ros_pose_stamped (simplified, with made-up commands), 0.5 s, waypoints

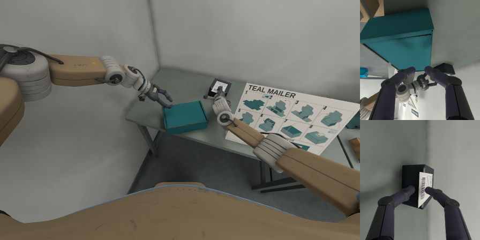R 665 -237 77, 90 -18 -41, 37 -20 91, 21, tips 0 -19 146, 0 18 147. L 524 49 139, 10 -66 -74, 99 11 3, 18, tips 0 18 146, 0 -17 147. Base. Head 0 55. Camera 90 0 604, 57 0 -82, 0 -100 0
right_pose: {position: {x: 0.6654, y: -0.2374, z: 0.0769}, orientation: {x: 0.681, y: 0.490, z: 0.370, w: 0.399}}
right_gripper: {position: 0.0208}
right_thumb: {thumb_x: 0.0000, thumb_y: -0.0191, thumb_z: 0.1465}
right_index: {index_x: 0.0000, index_y: 0.0183, index_z: 0.1467}
left_pose: {position: {x: 0.5236, y: 0.0488, z: 0.1386}, orientation: {x: 0.625, y: 0.693, z: -0.227, w: 0.277}}
left_gripper: {position: 0.0182}
left_thumb: {thumb_x: 0.0000, thumb_y: 0.0177, thumb_z: 0.1459}
left_index: {index_x: 0.0000, index_y: -0.0171, index_z: 0.1465}
base: {forward: 0.0000, left: 0.0000, turn_left: 0.000}
head: {pan: -0.001, tilt: 0.961}

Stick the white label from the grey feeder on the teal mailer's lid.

right_pose: {position: {x: 0.6653, y: -0.2375, z: 0.0767}, orientation: {x: 0.681, y: 0.490, z: 0.370, w: 0.399}}
right_gripper: {position: 0.0009}
right_thumb: {thumb_x: 0.0000, thumb_y: -0.0074, thumb_z: 0.1464}
right_index: {index_x: 0.0000, index_y: 0.0089, index_z: 0.1467}
left_pose: {position: {x: 0.5236, y: 0.0487, z: 0.1386}, orientation: {x: 0.626, y: 0.693, z: -0.226, w: 0.277}}
left_thumb: {thumb_x: 0.0000, thumb_y: 0.0176, thumb_z: 0.1460}
left_index: {index_x: 0.0000, index_y: -0.0173, index_z: 0.1466}
base: {forward: -0.0001, left: 0.0002, turn_left: 0.000}
